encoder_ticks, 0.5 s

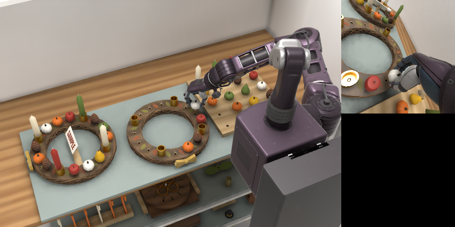R joints 93 33 -112 110 -124 41 -131, 487 0 959, 0 0 -100, 71 71 0, 29, tips 12 18 104, 20 60 106, 5 60 105, -9 36 47, -18 35 43. Torso joints 715. Base. Camera -514 516 2074, 64 -27 -72, -40 -92 -1
3104,2425,776,3296,639,2518,556,29,12,18,104,20,60,106,5,60,105,-9,36,47,-18,35,43,715,0,0,2048

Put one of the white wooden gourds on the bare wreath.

3098,2424,777,3295,629,2517,560,14,14,38,99,19,49,103,5,51,102,-9,36,47,-18,36,43,715,0,0,2048
